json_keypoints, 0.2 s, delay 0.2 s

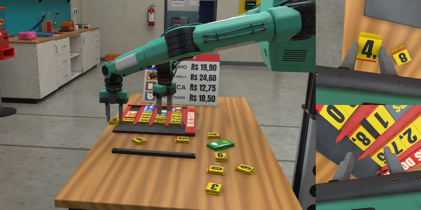R 550 -6 941, 0 -1 -100, -54 -84 1, 58. L 736 162 942, 0 -1 -100, -100 -7 0, 39. Base. Camera 369 1495 1403, 13 -95 -28, -99 -14 1
{"right": {"points": [550.0, -4.8, 1060.9, 571.2, 27.0, 940.6, 529.0, -38.9, 941.2]}, "left": {"points": [735.3, 162.7, 1062.0, 706.1, 159.6, 942.0, 764.9, 163.7, 942.1]}, "base": [0.0, 0.0, 0.000]}

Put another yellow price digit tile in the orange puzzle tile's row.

{"right": {"points": [529.7, -4.7, 1063.0, 565.3, 11.1, 942.9, 494.8, -23.1, 943.1]}, "left": {"points": [729.8, 142.2, 1061.9, 706.7, 148.1, 941.7, 754.2, 134.4, 942.1]}, "base": [-0.1, 0.1, 0.000]}
